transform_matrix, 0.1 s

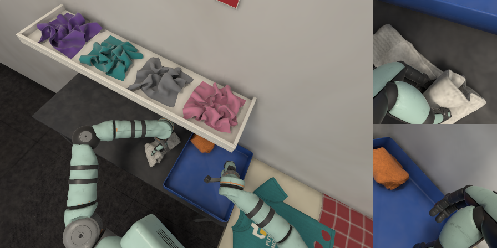R 561 -114 952, 0 0 -100, 100 0 0, 43, tips 12 11 105, 17 67 105, 3 67 105. L 522 206 835, -66 30 -69, -63 27 72, 11, tips 13 -27 104, 18 -51 105, 4 -50 105. Base. Camera 267 23 1776, 45 11 -89, 46 -88 12
right matrix: 0.001 1.000 -0.002 0.561 1.000 -0.001 0.003 -0.114 0.003 -0.002 -1.000 0.952; gripper: 0.043; thumb: 0.012 0.011 0.105; index: 0.017 0.067 0.105; middle: 0.003 0.067 0.105
left matrix: -0.403 -0.635 -0.659 0.522 -0.915 0.274 0.296 0.206 -0.008 0.723 -0.691 0.835; gripper: 0.011; thumb: 0.013 -0.027 0.104; index: 0.018 -0.051 0.105; middle: 0.004 -0.050 0.105
base: 0.000 0.000 0.000

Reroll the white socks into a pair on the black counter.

right matrix: 0.001 1.000 -0.002 0.561 1.000 -0.001 0.002 -0.114 0.002 -0.002 -1.000 0.952; index: 0.017 0.066 0.105; middle: 0.003 0.066 0.105
left matrix: -0.402 -0.722 -0.563 0.525 -0.916 0.311 0.255 0.205 -0.009 0.618 -0.786 0.835; gripper: 0.018; thumb: 0.013 -0.021 0.104; index: 0.018 -0.056 0.105; middle: 0.004 -0.057 0.105
